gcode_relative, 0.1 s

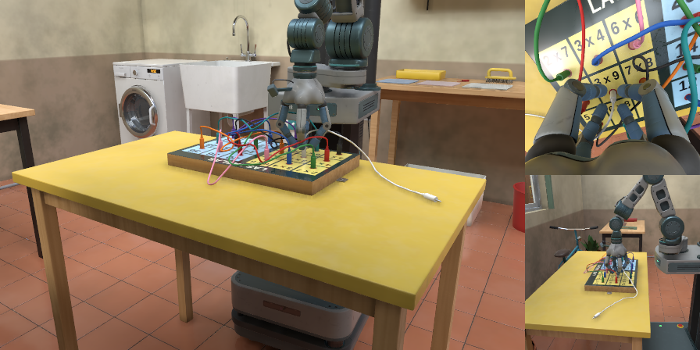R 404 128 78, 0 0 -100, -96 -29 0, 32, tips 0 -26 157, 25 0 158, 0 26 157, -26 0 158. Base. Camera 1447 556 349, -84 -44 -31, -46 89 -1

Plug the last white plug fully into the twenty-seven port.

G91 G1 X0.7 Y1.4 Z16.3 A0.0 B0.0 C0.0 S31.8
